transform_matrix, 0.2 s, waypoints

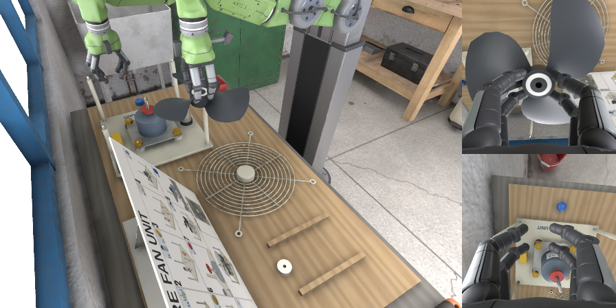R 704 -169 180, 0 -17 -99, -100 2 0, 33, tips 18 -24 147, 18 25 146, -18 24 146, -18 -25 146. L 577 171 243, -1 0 -100, 22 98 0, 35, tips 18 24 146, 18 -26 146, -18 -24 146, -18 25 146. Base. Camera 877 728 630, -42 -59 -69, -82 58 1
right matrix: -0.021 -1.000 -0.001 0.704 -0.985 0.021 -0.172 -0.169 0.172 -0.003 -0.985 0.180; gripper: 0.033; thumb: 0.018 -0.024 0.147; index: 0.018 0.025 0.146; middle: -0.018 0.024 0.146; ring: -0.018 -0.025 0.146
left matrix: -0.976 0.217 -0.009 0.577 0.217 0.976 0.005 0.171 0.010 0.003 -1.000 0.243; gripper: 0.035; thumb: 0.018 0.024 0.146; index: 0.018 -0.026 0.146; middle: -0.018 -0.024 0.146; ring: -0.018 0.025 0.146
base: 0.000 0.000 0.000

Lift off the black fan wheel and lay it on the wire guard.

right matrix: -0.019 -1.000 0.001 0.704 -0.985 0.018 -0.171 -0.169 0.171 -0.004 -0.985 0.179; gripper: 0.034; thumb: 0.018 -0.025 0.147; middle: -0.018 0.025 0.146
left matrix: -0.976 0.217 -0.021 0.552 0.216 0.976 0.015 0.231 0.024 0.010 -1.000 0.241; gripper: 0.020; thumb: 0.018 0.005 0.139; index: 0.018 0.000 0.137; middle: -0.018 0.001 0.137; ring: -0.018 0.000 0.136
